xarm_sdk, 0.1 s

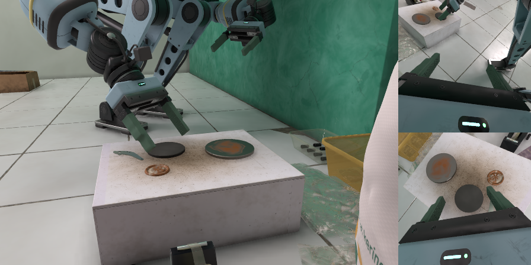R 447 -405 133, 67 0 -74, 1 -100 1, 98. L 373 20 274, -22 -82 -53, -97 22 7, 110. Camera 772 -813 310, -50 81 -31, 85 52 -2
right.set_servo_cartesian([446.9, -404.8, 132.8, 179.3, -42.1, 0.8])
right.set_gripper_position(757)
left.set_servo_cartesian([372.6, 19.7, 274.4, 172.5, -58.0, -96.2])
left.set_gripper_position(850)

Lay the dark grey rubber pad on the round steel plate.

right.set_servo_cartesian([446.0, -405.7, 128.8, 179.8, -41.9, 3.2])
left.set_servo_cartesian([372.6, 19.7, 274.3, 172.5, -58.0, -96.2])
